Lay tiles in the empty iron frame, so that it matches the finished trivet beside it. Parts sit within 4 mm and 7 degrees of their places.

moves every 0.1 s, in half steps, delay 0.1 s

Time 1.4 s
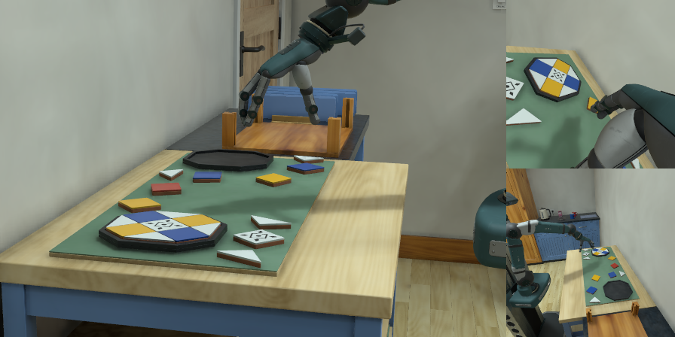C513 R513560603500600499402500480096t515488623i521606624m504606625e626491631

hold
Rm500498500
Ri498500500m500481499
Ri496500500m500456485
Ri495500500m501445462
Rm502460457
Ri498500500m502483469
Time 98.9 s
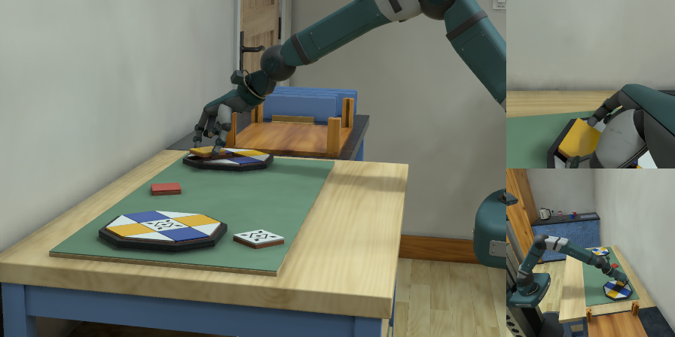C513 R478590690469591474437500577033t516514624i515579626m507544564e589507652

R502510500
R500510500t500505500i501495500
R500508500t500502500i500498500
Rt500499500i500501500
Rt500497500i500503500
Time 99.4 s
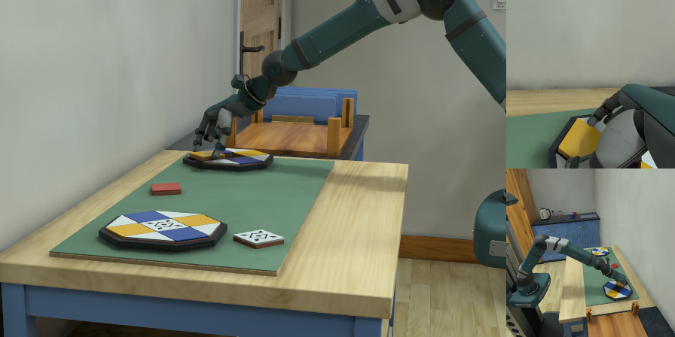C513 R478592690467591474438500579034t516513625i515580626m507544564e589507653

Rt500495500i500505500
R500500500t500496500m500499503
Rm500500506
Rm500500506
Rm500500506
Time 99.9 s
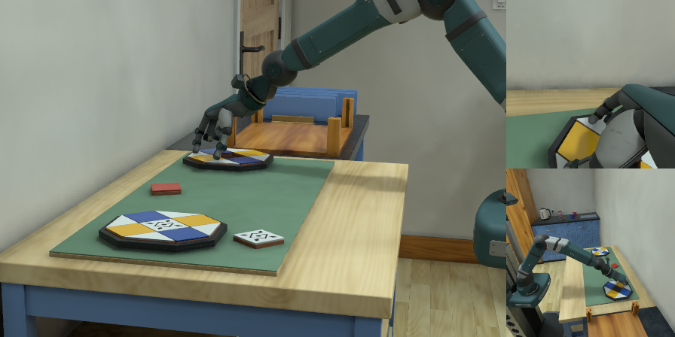C513 R478592690467591474438500579041t516509625i515585626m507544568e589507653

Rt499500500m500500504
Rm500500503
hold
hold
R522498512496508503500t500511500i500490500
R543496525495514507500
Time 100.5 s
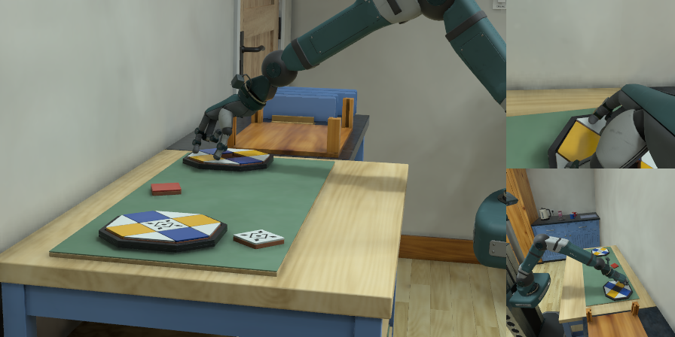C513 R478592690467591474438500579041t515508624i515585626m507544574e589507653

R552496530495516509500t500510500i500489500
R545498525497514507500t500509500i500486500
R534502521497512505500t500509500i500487500
R527502516496510503500t500510500i500492500
R516502509498506502500t501502499i501494498
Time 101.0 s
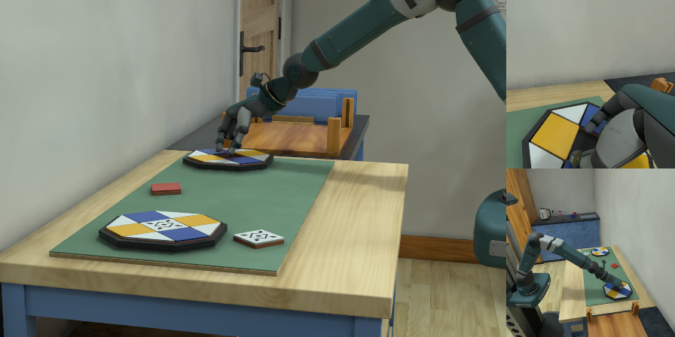C513 R488592696458587475448499585016t515524625i515566626m507544574e596503652

Rt501506498i501492497m500500498
Rt500501500i500499500m499500500
Rt500504500i500498500m500500499
Rt500504499i500497499m500500497
Rt500505499
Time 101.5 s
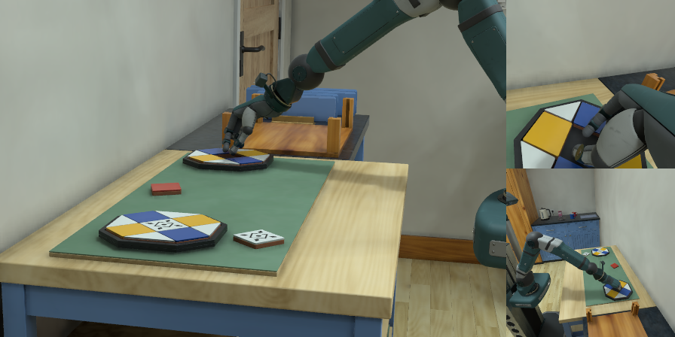C513 R490592697457587475450500587006t515530624i516559625m506544573e597503653

R500510502t499500501i499505501m500500502
R500518502m500499503
R497516505t500498501m500500502
R495506507t500499500m500500501
R495500507500502500500
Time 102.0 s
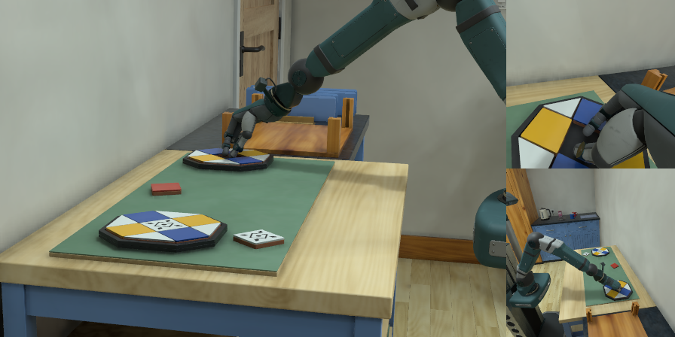C513 R490594697457587475450500587006t515532625i515562625m506543573e596503653

R497500507
hold
R500500500
R505500491500500500500
R509500482500498500500
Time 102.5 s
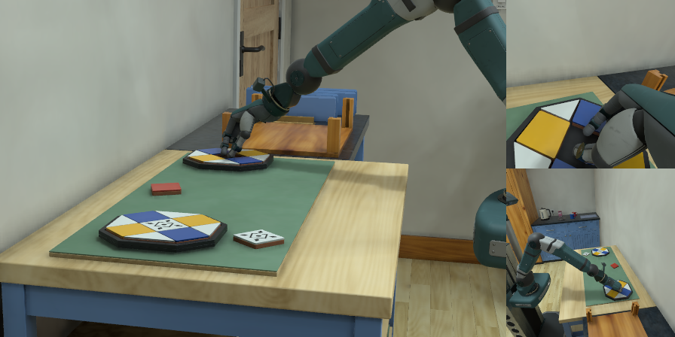C513 R489594699457587476451500587006t515531624i515562625m506543574e595504654

R511500484
R506500489
hold
R497500496
R483500495500498500500
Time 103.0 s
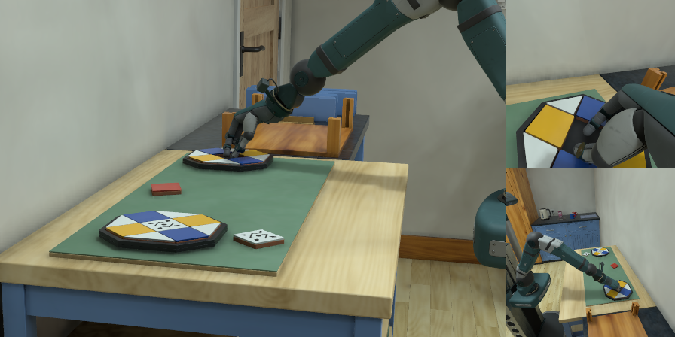C513 R491594696457587475450500586006t515532624i515562625m506544574e597503652

R466500492500496500500
R468500491500496500500
R485500493
hold
R500500500
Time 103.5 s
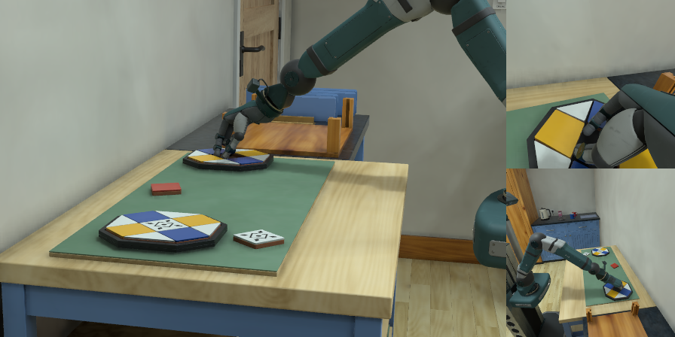C513 R485595694458587474448500585006t514532624i515562625m506544574e594505653

R514500512500502500500t502499500
R532500523500506500500
R542500529500508500500t501500500
R542500529500508500500
R528500522500506500500
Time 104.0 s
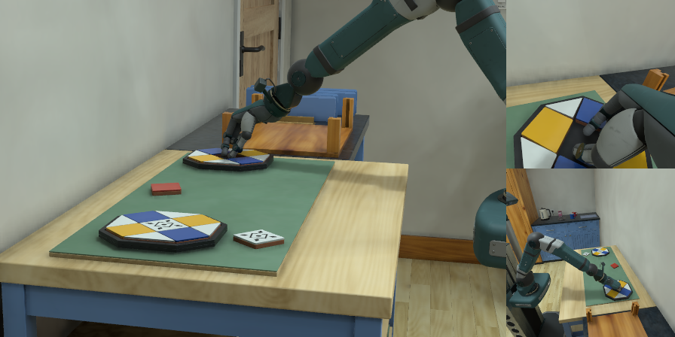C513 R491595697456587475451500587007t516531624i515562625m506544574e596503653

R516500511
hold
hold
R498498500
R496496499
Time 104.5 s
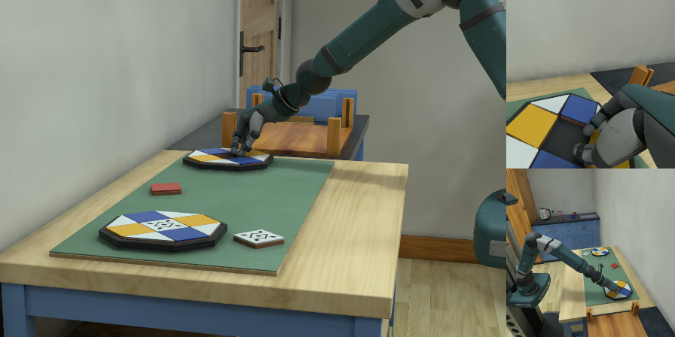C513 R494594700456587477453500588006t516531624i515562625m506544574e598502653

hold
hold
hold
R500484500
R501470496502498498500t500493500i500507500
R501462471509484492500t500481500i500519500
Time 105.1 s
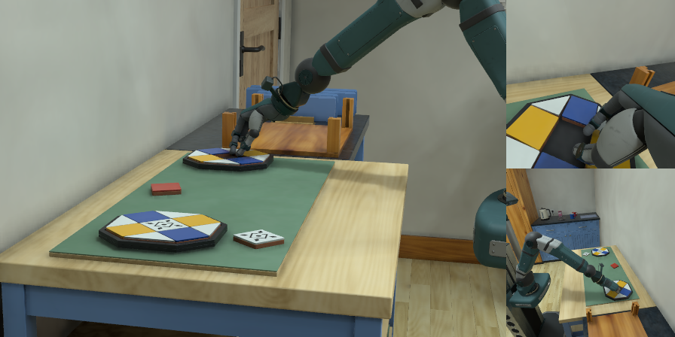C513 R494593700456587476453500588007t516531624i515562625m506544574e599502653

R500466443516470487500t500476500i500524500
R502472415518462487500
R504480396516462487500
R505484386514462489500
R504490384513464492500
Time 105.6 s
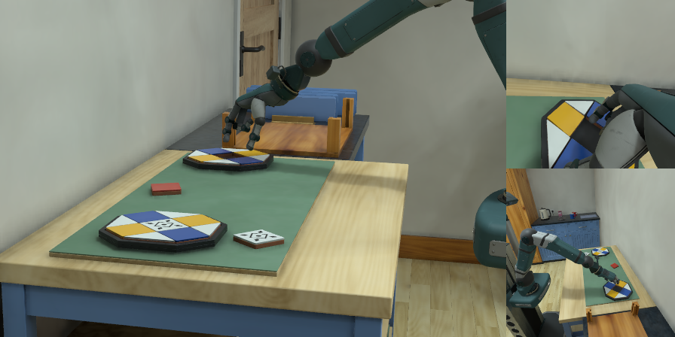C513 R495585685469593479433495574043t515507624i515587625m506544574e604498646

R504492382511466494500
R504494382509466494500
R506496379509466494500
R504496380509464494500
R506498379509464494500
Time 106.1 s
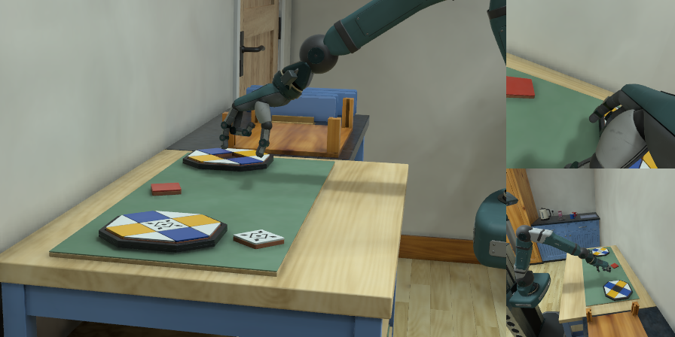C513 R497584656481596481413493549045t516506624i515587625m506544574e610495639

R506498379510464496500
R506500379510464496500
R505500377508464497500
R505502377508464497500
R508502379508464499500
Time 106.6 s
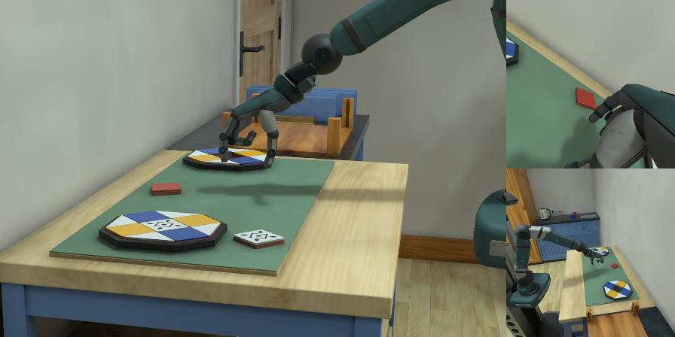C513 R499583628490599486402493519045t516506624i515587625m506544574e612494633

R507504377510464498500
R507504377510464498500
R509506377510464500500
R509508377510464500500
R510508379510464500500
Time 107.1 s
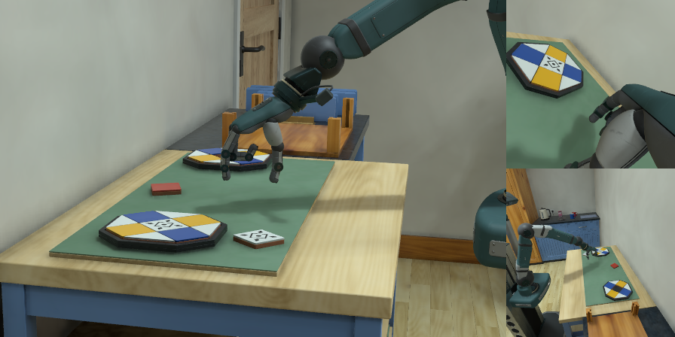C513 R501584599495600493401494486045t516506624i515587625m506544574e609495627

R510510379510462500500
R510512381513462502500
R511516385513462504500
R509518401513464504500
R509518421513470504500
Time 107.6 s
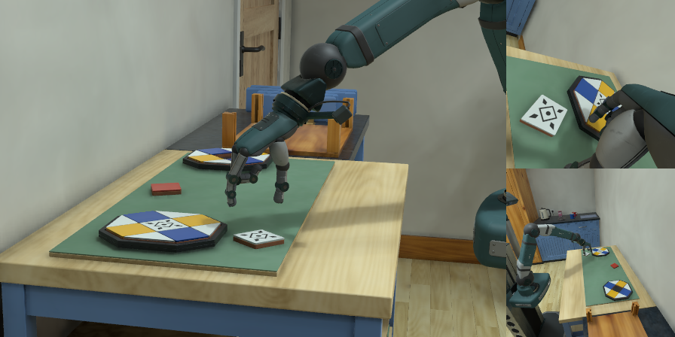C513 R503587570495600503411497454045t516506624i515587625m506544574e603499618

R507520444513474504500
R506520462511478502500
R505512481507486503500
R505504491
hold
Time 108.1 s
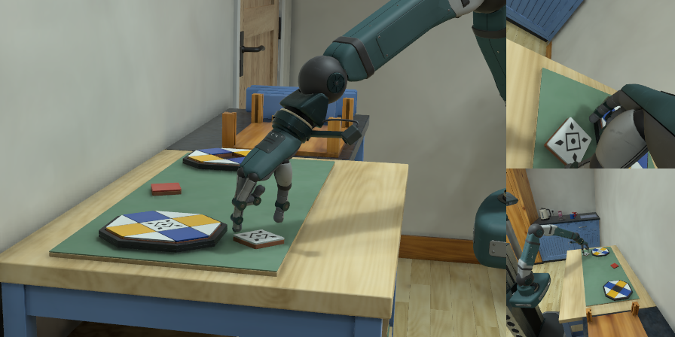C513 R504592558491599511423500436045t516506624i515587625m506544574e599502612

hold
R500510500
R500520500
R500526500
R500524500t500507500i500493500
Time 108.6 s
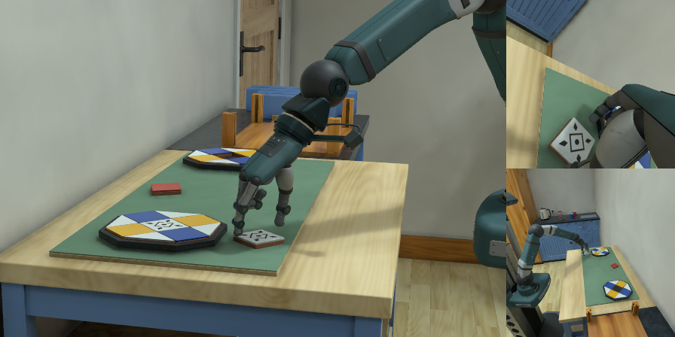C513 R504593557490599511424500435045t516506624i515587625m506544574e598502612

R500514502t500503500i500498500
Rt500503500i500497500m500500498
R500500500t500504500i500495500m499500500
Rm500500501
Rt500504500i500495500
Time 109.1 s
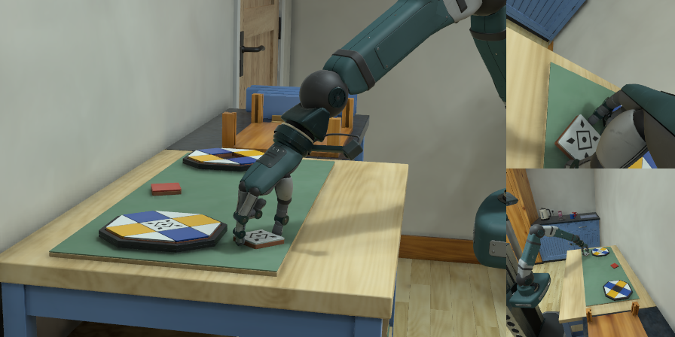C513 R504597557490599511424500435037t516511624i515582625m506544573e597503611

Rt500499500i500499500
Rt500502500i500498500m500500499
R500500502498504498500m500500497
R498500502488520492500i500497500
R497498505479538483500m500500498
R497498505473548482500t500503500i500497500m500500498
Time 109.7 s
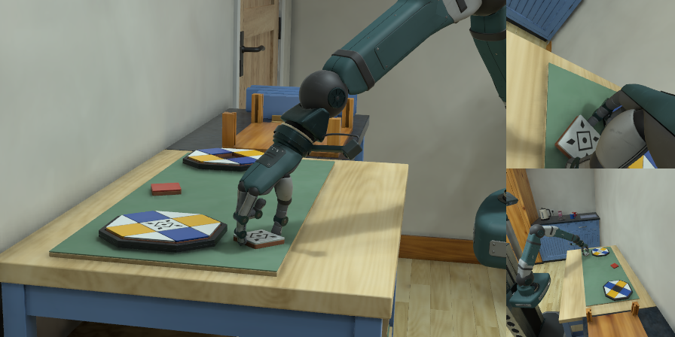C513 R504597557493599508420500440034t515513624i515579625m506544572e597503611

R497500507469550485500
R499500508467548487500
R499500508466548490500
R499502508462548492500
R502502510461546497500
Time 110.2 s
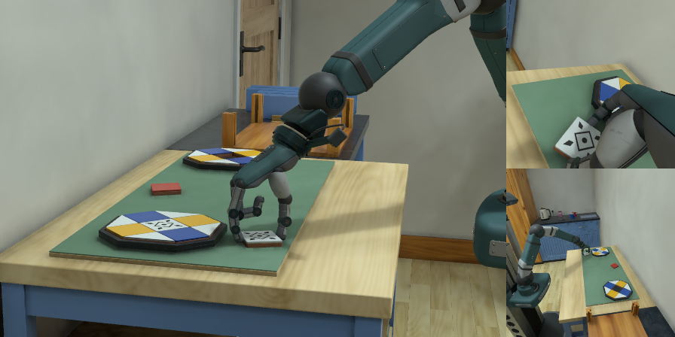C513 R504597558504598481402500478034t515513624i515579625m506544570e597503613

R504502510459542499500
R503504508458540501500
R503506508454538504500
R503504508455534508500t500502500i500498500
R503504506470520505500t500501500i500499500
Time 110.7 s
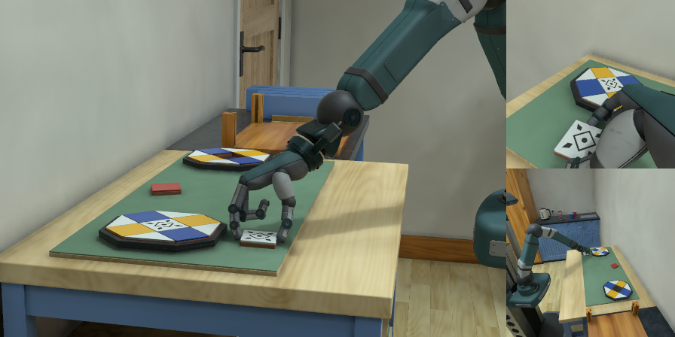C513 R504597558491584447401500516033t515513624i515579625m506544570e600501615

R501502504488508502500t500499500i500501500
Rt500497500i500503500
Rt500494500i500505500
Rt500494500i500506500m500500502
Rt500496500m500500503
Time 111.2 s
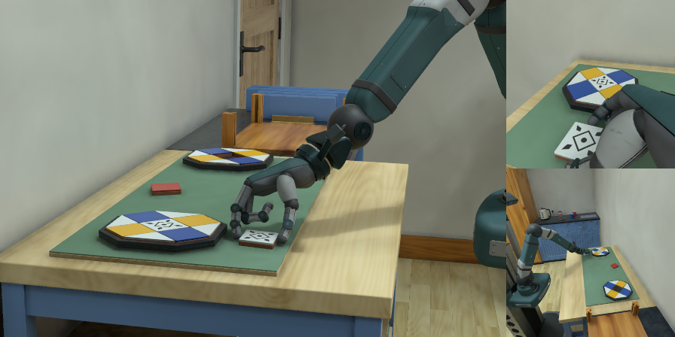C513 R504597559484576437403500526038t515510624i515582626m506544570e600500616

Rm500500503
Rm500500502
Rt500501500
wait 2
R500482500
R500468500502498502500t500499500i500501500
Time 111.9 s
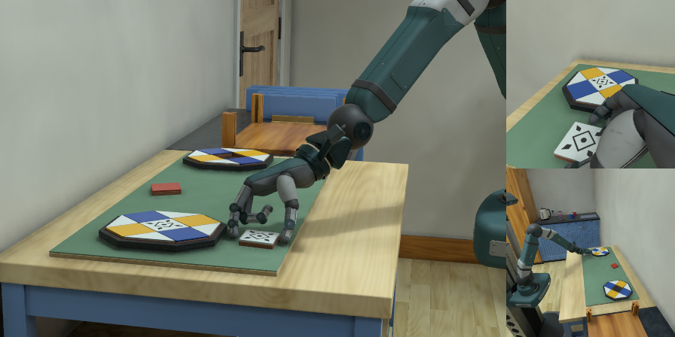C513 R504597559484576437403500526043t515507624i515586626m506543574e600500616

R500472498518484509500
R499486494535468516500
R499494492546460519500
R501494494546458520500
R503496493546458520500
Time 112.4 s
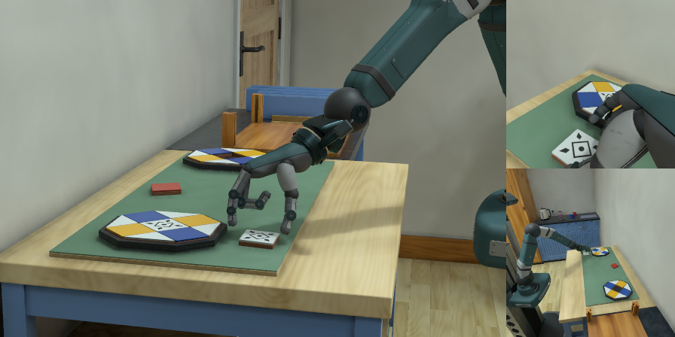C513 R504592558487588455401486502044t515506624i515587626m506543574e603499617

R503496491546458520500
R503496491544456521500
R503496491544456521500
R503496491544456521500
R505498493544456521500
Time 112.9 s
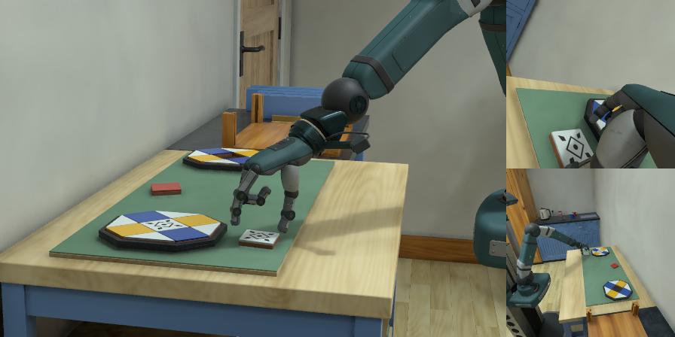C513 R504592558480597486413476457044t515506624i515587626m506543574e603499616

R505498493542456521500
R505498493542456521500
R505500495542456521500
R505502495542456521500
R505502495542456521500
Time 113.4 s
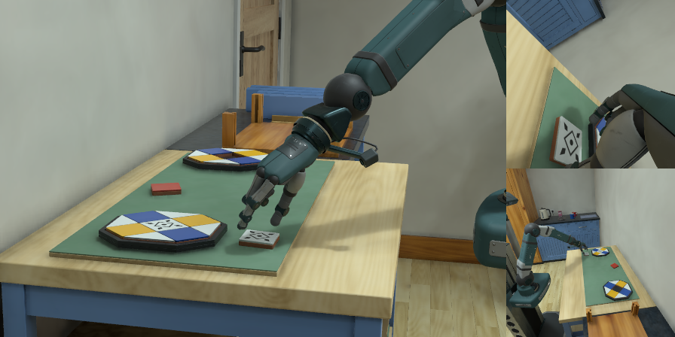C513 R505592557462592512441486420044t515506624i515587626m506543574e604499614

R506502497540458520500
R504502499525472514500
R502500500
hold
hold
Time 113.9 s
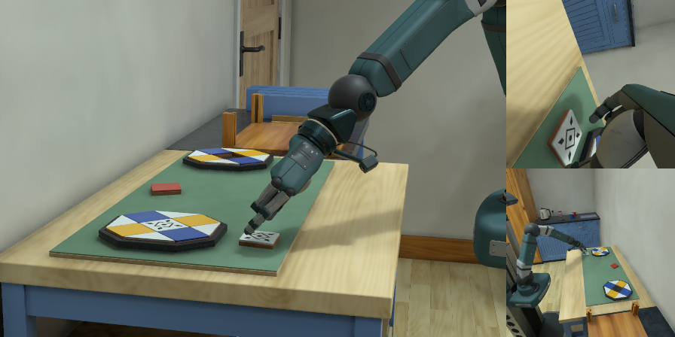C513 R505591557447583521463500407044t515506624i515587626m506543574e604499613

R502510500500500500500
R502522502
R502528502
R502524502500498502500t500505500i500495500
R502514500t500511500i500489500
R500506500t500511500i500489500
